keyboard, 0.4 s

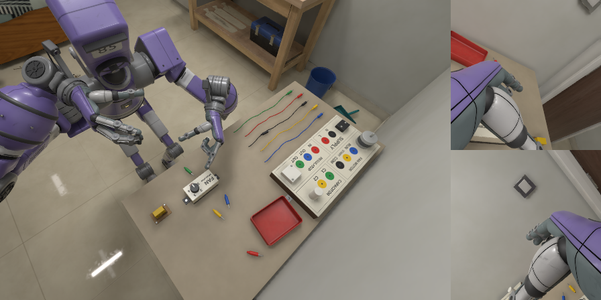R -181 369 299, 97 19 14, 14 1 -99, 96, tips 15 -12 123, 21 106 124, 4 106 125, -13 107 122. L -68 551 299, -70 36 -61, -70 -19 69, 72, tips 15 12 123, 15 -105 124, 6 -44 75, -10 -40 66. Base. Camera 752, 4 87 49, 100 -4 0

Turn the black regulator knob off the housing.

L> a20 f14 s35 i8 q8 l9
